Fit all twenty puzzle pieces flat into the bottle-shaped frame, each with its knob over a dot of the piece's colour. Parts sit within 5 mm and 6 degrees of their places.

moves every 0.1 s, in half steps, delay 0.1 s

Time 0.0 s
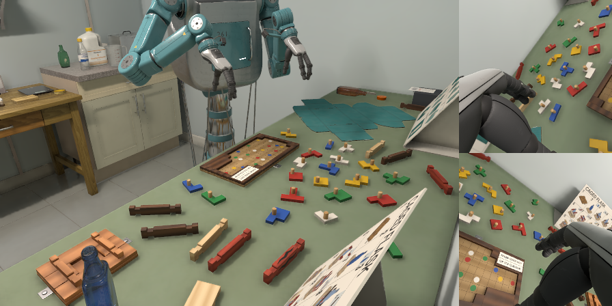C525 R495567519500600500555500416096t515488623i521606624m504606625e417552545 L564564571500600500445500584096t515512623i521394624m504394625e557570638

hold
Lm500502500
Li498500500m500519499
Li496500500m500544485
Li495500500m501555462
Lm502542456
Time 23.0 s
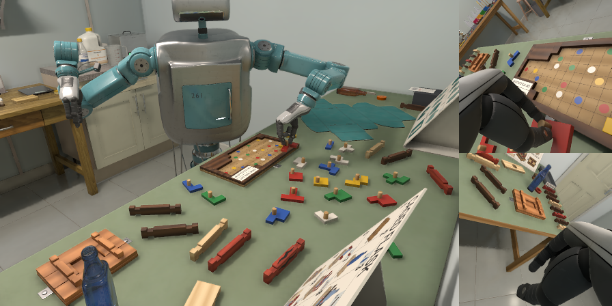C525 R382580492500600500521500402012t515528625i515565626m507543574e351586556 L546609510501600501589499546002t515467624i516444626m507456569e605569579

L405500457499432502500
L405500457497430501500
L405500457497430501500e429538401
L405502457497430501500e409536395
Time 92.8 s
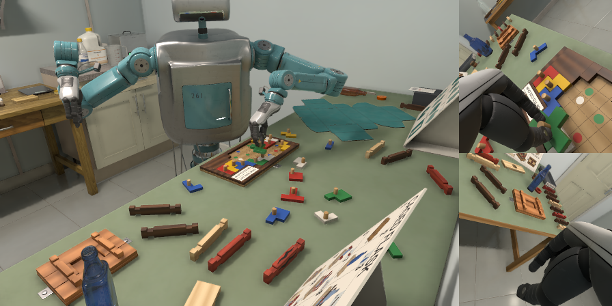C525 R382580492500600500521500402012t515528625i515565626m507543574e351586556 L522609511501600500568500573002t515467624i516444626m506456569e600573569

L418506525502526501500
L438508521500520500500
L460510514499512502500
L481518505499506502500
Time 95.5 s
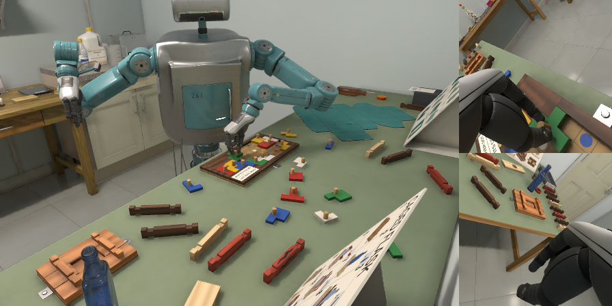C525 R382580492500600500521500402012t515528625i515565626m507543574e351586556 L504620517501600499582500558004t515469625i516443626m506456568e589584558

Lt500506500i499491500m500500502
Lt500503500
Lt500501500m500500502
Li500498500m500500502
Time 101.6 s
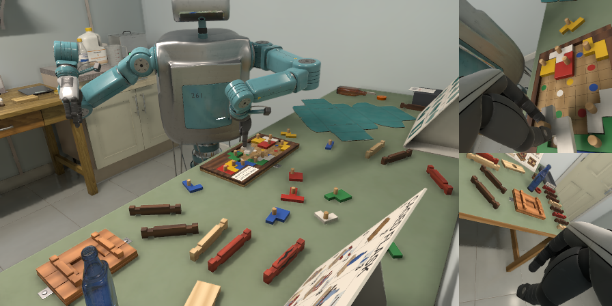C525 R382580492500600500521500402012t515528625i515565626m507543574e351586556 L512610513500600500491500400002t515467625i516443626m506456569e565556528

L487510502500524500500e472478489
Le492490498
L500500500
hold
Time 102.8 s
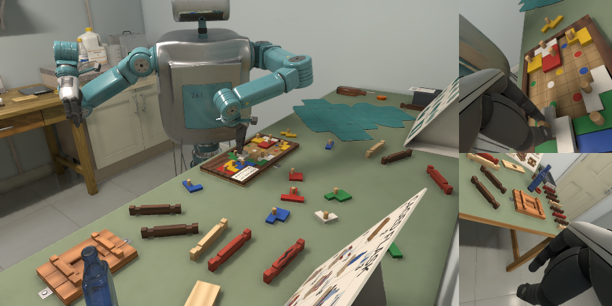C525 R382580492500600500521500402012t515528625i515565626m507543574e351586556 L509617514500600498477498403002t515466625i516443626m506456569e558553525

hold
L500506500
L500510500
L498512499
L496510498
L498508499
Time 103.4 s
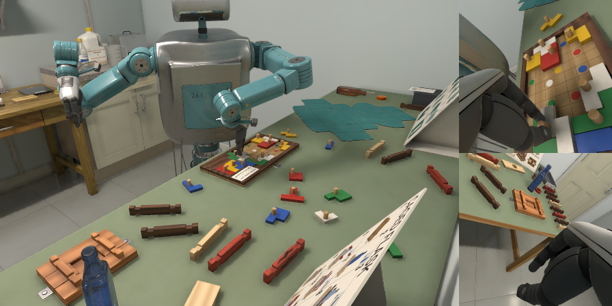C525 R382580492500600500522500402012t515528625i515565626m507543574e351586556 L509619514500600498477498403002t515466625i516443626m506456569e558554525

hold
L500502500
hold
hold
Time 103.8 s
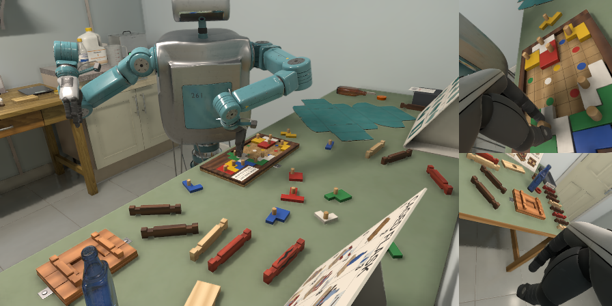C525 R382580492500600500522500402012t515528625i515565626m507543574e351586556 L509620514500600498477498403002t515466625i516443626m506456569e557555525

Lt501496499
Lt500498499i500502499
Lt500501500i500499500
Lt500501500
Lt500502500i500498500
Lt500502500i500498500
Lt500504500i499496500
Lt500506500i499492500m500500502
Lt500503500
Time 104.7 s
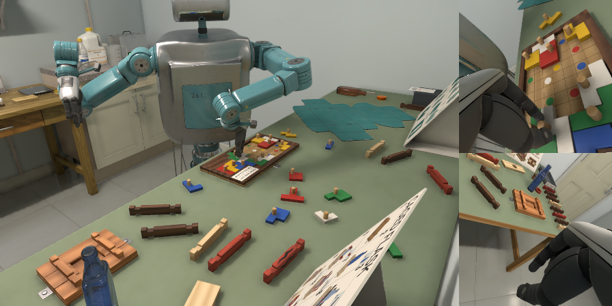C525 R382580492500600500521500402012t515528625i515565626m507543574e351586556 L509620514500600498477498403006t515470625i516440626m506456569e557555525

Lm500500502
Li500499500m500500502
Li500500499m500500502
Lm500500502
L500484500m500500502
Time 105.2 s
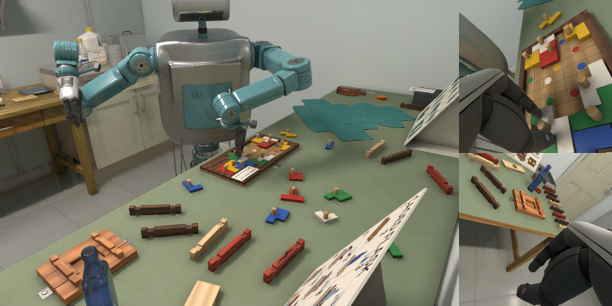C525 R382580492500600500521500402012t515528625i515565626m507543574e351586556 L509620514500600498477498403013t515473625i515434626m507456572e557555525

L500460500
L500454500e504470500
L500464500
L501480498
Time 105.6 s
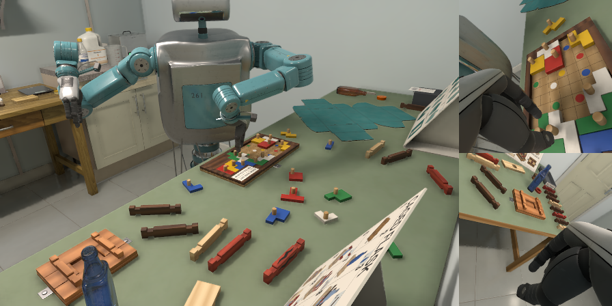C525 R382580492500600500522500402012t515528625i515565626m507543574e351586556 L509614514500600498477498403013t515473625i515434625m507456574e558551525

L500492500
L500498500
hold
hold
B502498500
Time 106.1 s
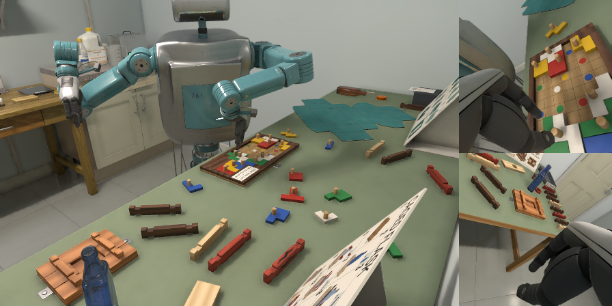C525 R382580492500600500521500402012t515528625i515565626m507543574e351586556 L509611514500600498477498403013t515473625i515434625m507456574e558549525

B506492500
B512485500
B519478500
B524471501
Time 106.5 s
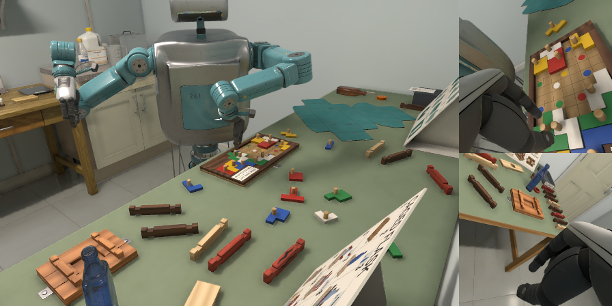C525 R379580489500600500521500402012t515528625i515565626m507543574e348586553 L506611511500600498477498403013t515473625i515434625m507456574e556549522

B529465501
B533461500
B537456500
B539453501
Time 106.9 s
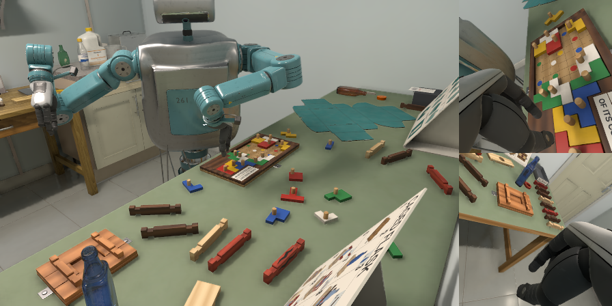C525 R368580474500600500522500402012t515528625i515565626m507543574e337586538 L495611496500600498477498403013t515473625i515434625m507456574e544549507

B541450501
B543448500
B544447500
B544448501
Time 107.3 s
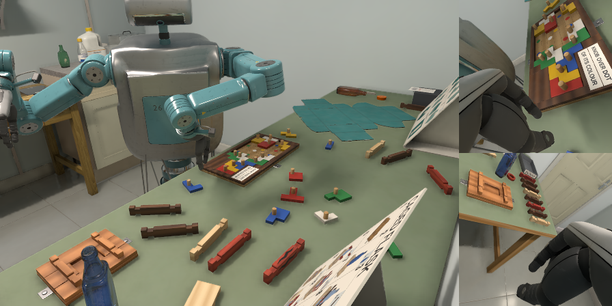C525 R350580452500600500522500402012t515528625i515565626m507543574e319586515 L477611473500600498477498403013t515473625i515434625m507456574e527549485

B543449501
B541451501
B538454501
B534458500
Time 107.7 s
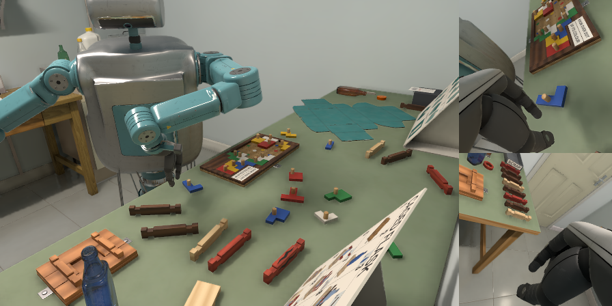C525 R332580428500600500522500402012t515528625i515565626m507543574e301586491 L459611450500600498477499403013t515473625i515434625m507456574e509549461

B531463500
B526469500
B521475501
B516481500
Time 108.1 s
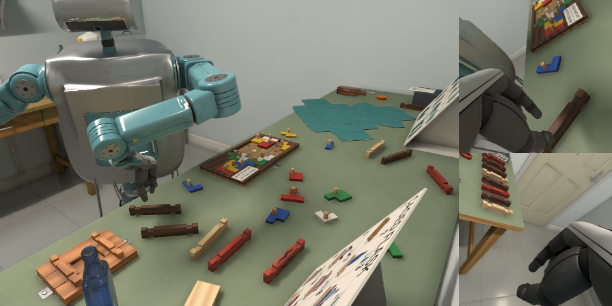C525 R319581410500600500522500402012t515528625i515565626m507543574e288586474 L446611433501600498477499403013t515473625i515434625m507456574e495549444

B510488500
B504495500
hold
hold
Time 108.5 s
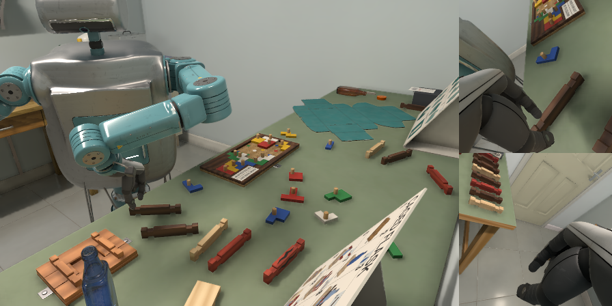C525 R315581404500600500522500402012t515528625i515565626m507543574e284586468 L441611427501600498477499403013t515473625i515434625m507456574e491549438

hold
hold
hold
hold
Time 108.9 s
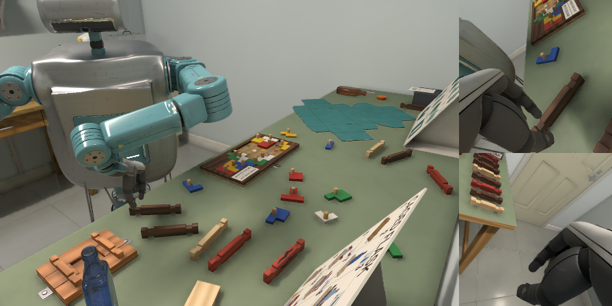C525 R315580405500600500522500402012t515528625i515565626m507543574e284586468 L442611427500600498477498403013t515473625i515434625m507456574e491549439

L525500496500478500500
L556500490500456500500
L584502485500434500500
L597502481500422500500e597498556
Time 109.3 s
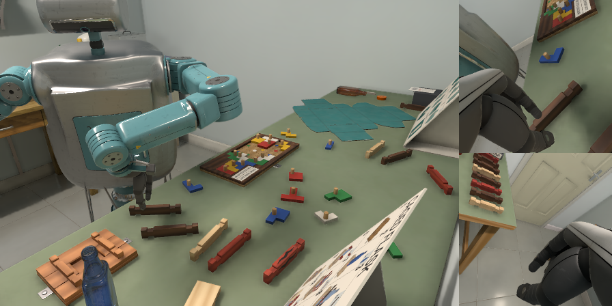C525 R315580405500600500522500402012t515528625i515565626m507543574e284586468 L449611426501600498499498400013t515473625i515434625m507456574e497550441

L605500480500414500500e595496564
L605500480500414500500e588498572
L606500481500414500500e579502576
L606500481500414500500e569502577
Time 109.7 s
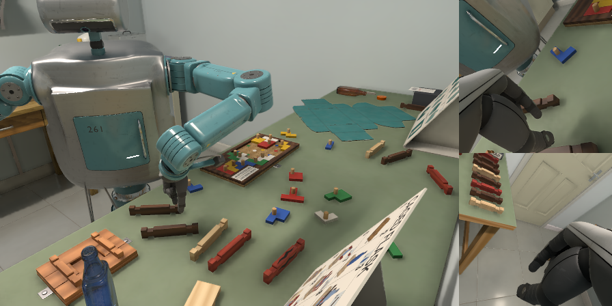C525 R315580405500600500522500402012t515528625i515565626m507543574e284586468 L474611421502600499564499423013t515473625i515434625m507456574e521550458

L605500480500414500500e560504577
L606502478500414500500e551502574
L606502478500416500500e542500569
L605500480500416500500e535500565
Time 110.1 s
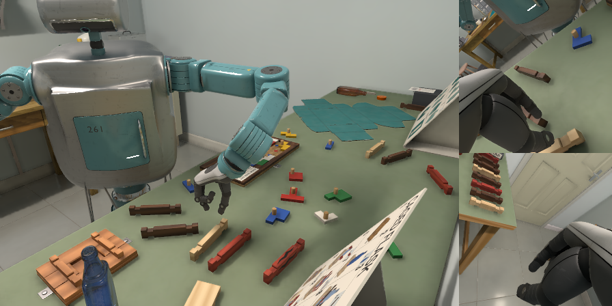C525 R315581405500600500522500402012t515528625i515565626m507543574e284586468 L494611417501600501595499469013t515473625i515434625m507456574e530550470

L606500481498414499500e530500565
L606500481498414499500e525500562
L605500480498414499500e520500555
L605502480500414500500e515498547
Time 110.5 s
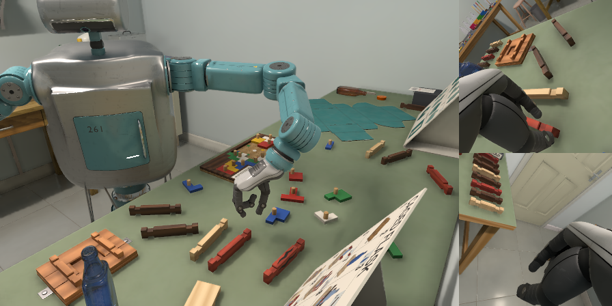C525 R315580405500600500522500402012t515528625i515565626m507543574e284586468 L516611413501600501595499531013t515473625i515434625m507456574e537550484

L606500478500414500500
L606500481498416499500
L606500481498416499500
L605502480498414499500
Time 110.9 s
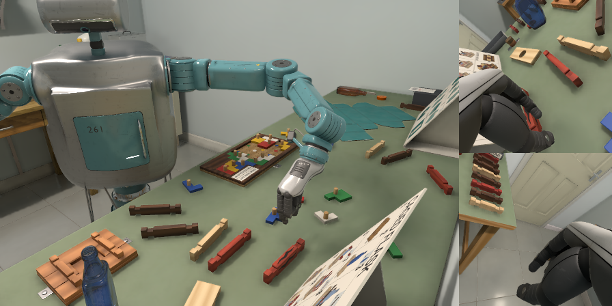C525 R315580405500600500522500402012t515528625i515565626m507543574e284586468 L539611409500600501558499582013t515473625i515434625m507456574e540550493

L603502479499414497500
L605500480499414497500e499488493
L606500478499414497500e495484481
L604502477499414497500e492488461
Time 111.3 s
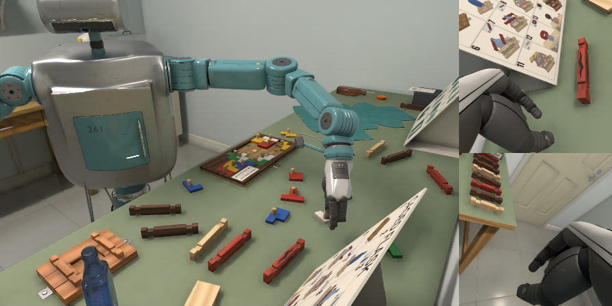C525 R315580405500600500522500402012t515528625i515565626m507543574e284586468 L562612404499600501498499600013t515473625i515434625m507456574e540549495

L601508478501416498500e485494444
L596514480501420498500e478500433
L578518483499436497500
L555520487499454497500
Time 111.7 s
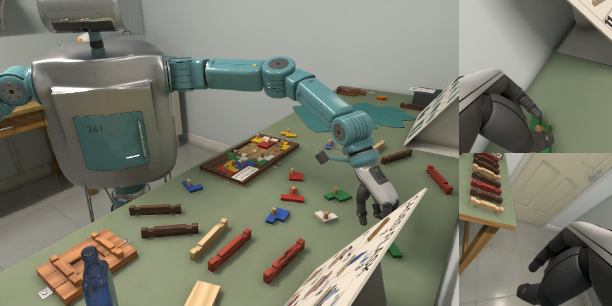C525 R315581405500600500522500402012t515528625i515565626m507543574e284586468 L583614401499600500442499582013t515473625i515434625m507456574e537548484

L527514492501476498500
L507506495501492498500
hold
hold
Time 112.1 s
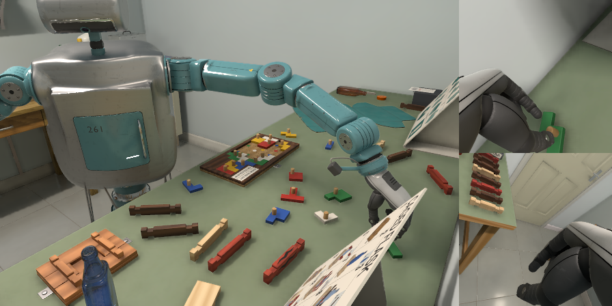C525 R315580405500600500522500402012t515528625i515565626m507543574e284586468 L588616399500600500430500571013t515473625i515434625m507456574e534551476

L499516502t500497500i500502500
L501530503t500494500i500504500
L501532503
L500526500t500495500i500504500
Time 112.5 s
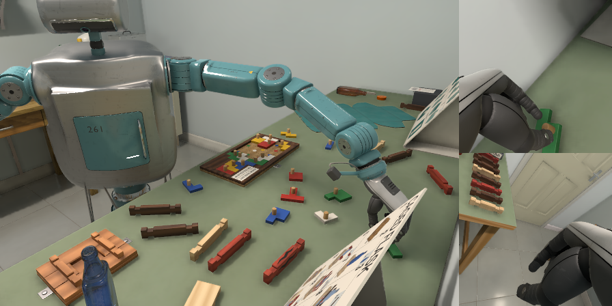C525 R315580405500600500522500402012t515528625i515565626m507543574e284586468 L588620400500600500430500572008t515469625i515436625m507456574e533552476

L500514500t500495500i500504500
Lt500495500i500504500
Lt500495500i501504500
Lt500498499i500502499
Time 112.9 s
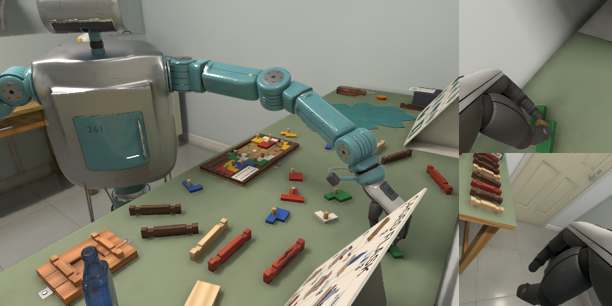C525 R315580405500600500522500402012t515528625i515565626m507543574e284586468 L588622400500600500430500572001t515464625i516440626m507456574e533554475

Lt500496498i500504498m500500498
Lm500500497
L500496500t501495499i501505499
L500472500m500500497
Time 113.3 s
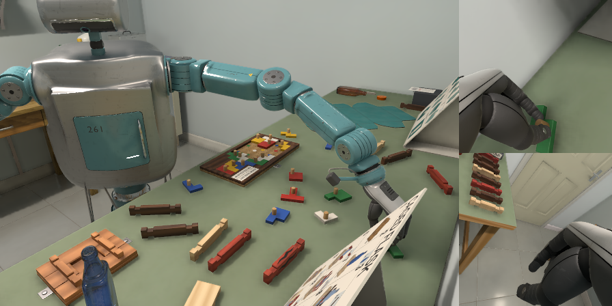C525 R315580405500600500522500402012t515528625i515565626m507543574e284586468 L588622400500600500430500572001t515464624i516441625m507456572e533554475

L500444500
L499434502
L500442500
L500466500
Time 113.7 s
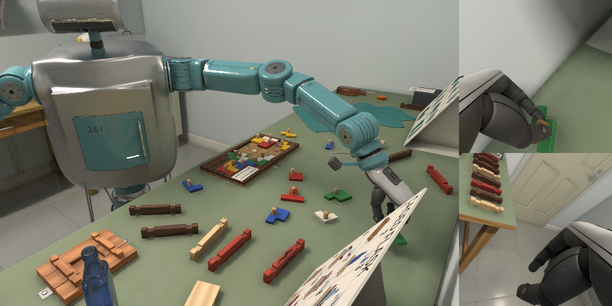C525 R315580405500600500522500402012t515528625i515565626m507543574e284586468 L588611400500600500430500572000t515464625i516441625m507456569e534549478

hold
hold
hold
B499502504
B497505516
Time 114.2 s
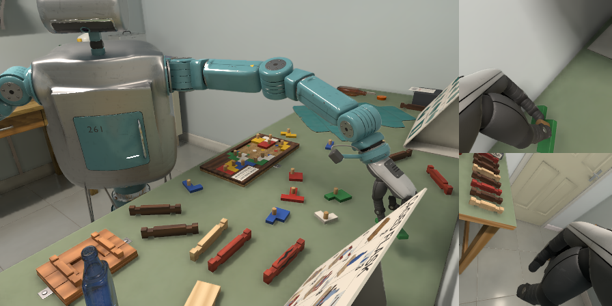C525 R315580405500600500522500402012t515528625i515565626m507543574e284586468 L588609400500600500430500572000t515464625i516441625m507456569e535548479

B494510533
B491514549
B489517560
B488519565
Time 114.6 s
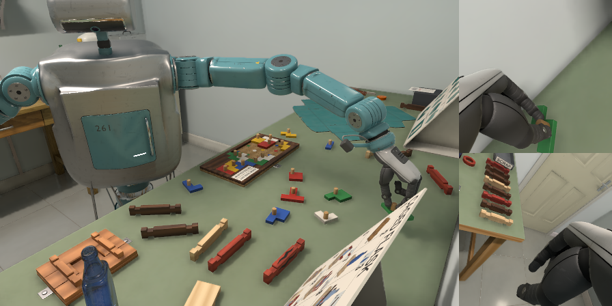C525 R333581399500600500533500406012t515528625i515565626m507543574e297586457 L605609426500600500423500563000t516464625i516441625m507456569e544548502

B488519564
B489516558
B492513547
B495509532
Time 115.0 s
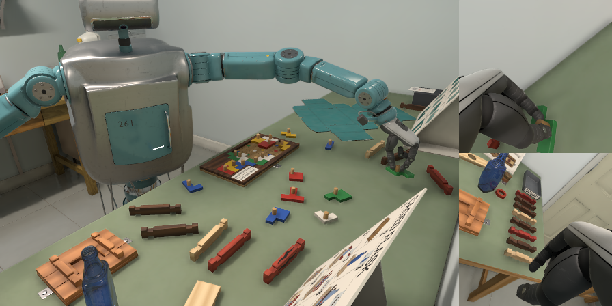C525 R360580396500600500549500413012t515528625i515565626m507543574e312586448 L624609468500600500413500549000t516464625i516441625m507456569e550548528

B497504515
B499503510
B499507520
B498512537
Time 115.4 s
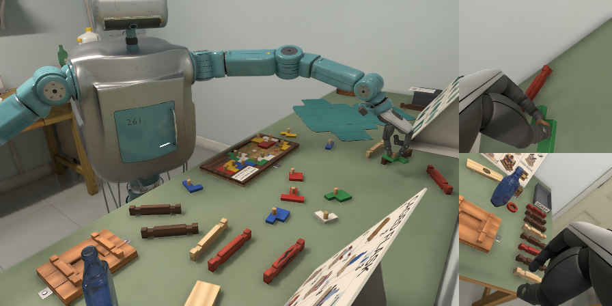C525 R371581395500600500554500416012t515528625i515565626m507543574e320586444 L629608485500600500410500543000t516464625i516441625m507456569e552548541

B496517552
B495521562
B495522565
B495521563
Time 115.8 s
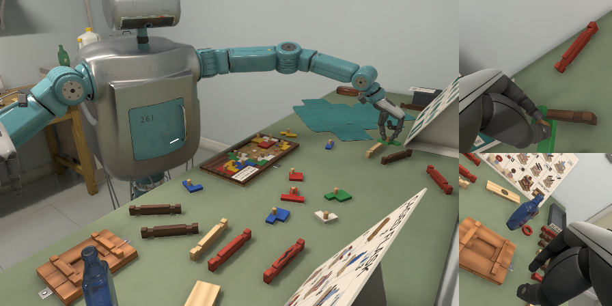C525 R396581396500600500566500425012t515528625i515565626m507543574e339586437 L639608522500600500405500530000t516464625i516441625m507456569e554548566

B495519556
B497515545
L498498499502500501500 B498509529
B499504513
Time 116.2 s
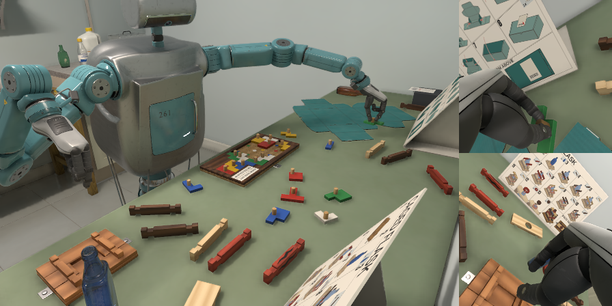C525 R428580403500600500579500438012t515528625i515565626m507543574e365586432 L644609571500600500401500512000t516464625i516441625m507456569e552548599

B500503510
B502507523
B502514541
B502519555
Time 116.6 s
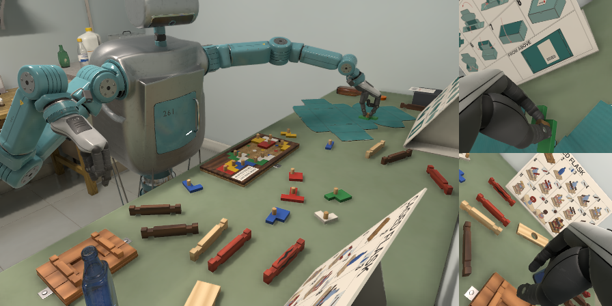C525 R435581403501600500581500442012t515528625i515565626m507543574e370586431 L643608580500600501400500508000t516464625i516441625m507456569e552548604

B502522563
B503523565
B503522562
B502519555
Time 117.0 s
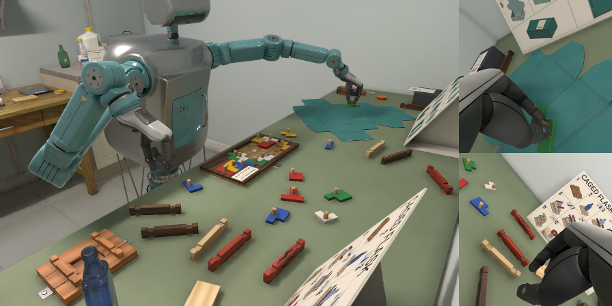C525 R472580417500600500591500459012t515528625i515565626m507543574e406586431 L639608634499600500401500487000t516464625i516441625m507456569e543548641

B501514542
B501508525
hold
hold
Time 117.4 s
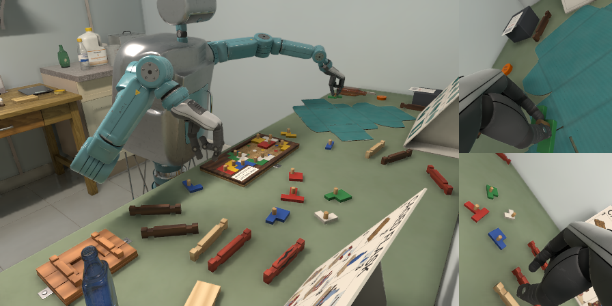C525 R489580428500600500595500470012t515528625i515565626m507543574e418586433 L632609661499600500403499476000t516464625i516441625m507456569e537548654

hold
hold
hold
hold
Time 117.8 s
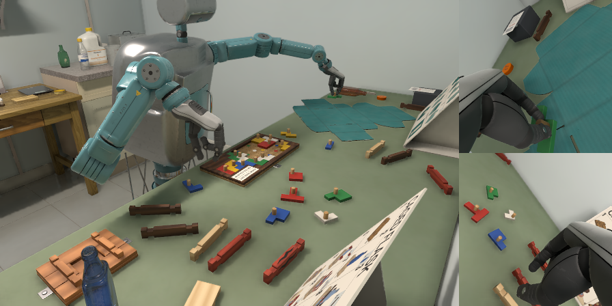C525 R489580427500600500595500469012t515528625i515565626m507543574e418586433 L632608660499600500403499477000t516464625i516441625m507456569e537548654

L482500479500508500500
L461500455500516500500
L442500436500524500500
L433500422500528500500
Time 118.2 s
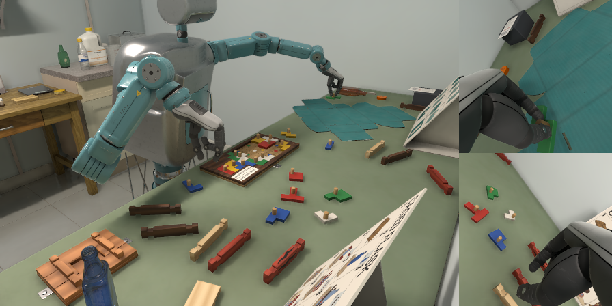C525 R489580427500600500595500470012t515528625i515565626m507543574e418586433 L628609655499600501402500482000t516464625i516441625m507456569e534546658

L428500415499532502500
L426500411499532502500
L425500413499532502500e466498529
L427500414497532501500e471498523
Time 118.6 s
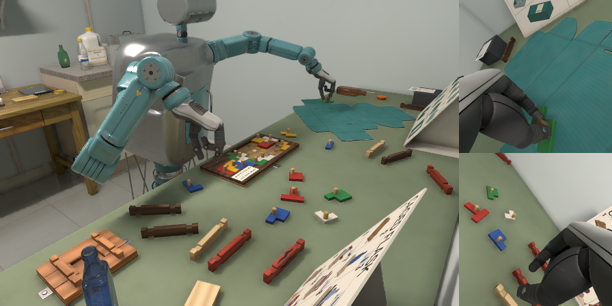C525 R489580427500600500595500470012t515528625i515565626m507543574e418586433 L614609638500600501400500504000t516464625i516441625m507456569e524545668

L427502414499532502500e480500516
L427502414499532502500
L427500414499532502500
L427500414499532502500
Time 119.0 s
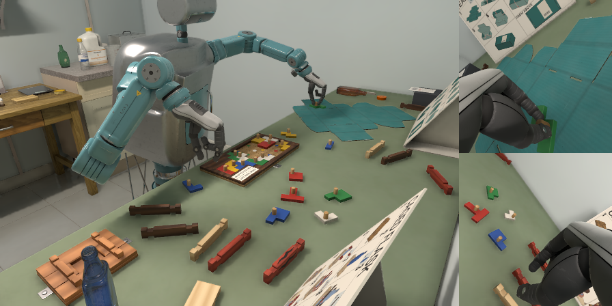C525 R489581427500600500595500470012t515528625i515565626m507543574e418586433 L598609620500600501404500527000t516464625i516441625m507456569e520546672

L427502414499532502500
L429502413499532502500
L428500415500532500500e516490488
L427500414499532502500e520488484
